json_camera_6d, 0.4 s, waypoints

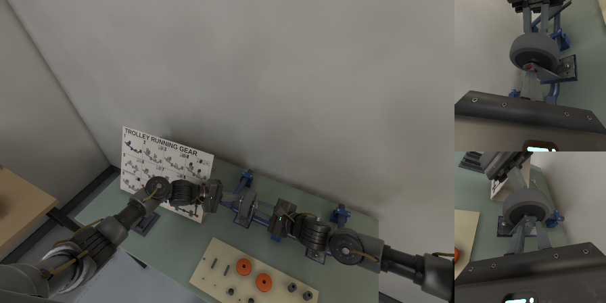R 118 201 742, -61 -13 78, 38 -92 14, 23. L 34 172 772, 92 16 37, -26 94 24, 0. Base. Camera 816, 0 -69 -73
{"right": {"position": [0.118, 0.201, 0.742], "rotation": [-0.699, -0.378, -0.607, 0.375, -0.916, 0.138], "gripper": 0.023}, "left": {"position": [0.034, 0.172, 0.772], "rotation": [0.305, 0.318, -0.898, -0.256, 0.935, 0.244], "gripper": 0.000}, "base": [0.000, 0.000, 0.000]}

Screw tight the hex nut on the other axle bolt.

{"right": {"position": [0.119, 0.202, 0.742], "rotation": [-0.867, 0.209, -0.453, 0.103, -0.814, -0.571], "gripper": 0.023}, "left": {"position": [0.036, 0.173, 0.771], "rotation": [0.298, 0.310, -0.903, -0.257, 0.937, 0.237], "gripper": 0.000}, "base": [0.000, 0.000, 0.000]}
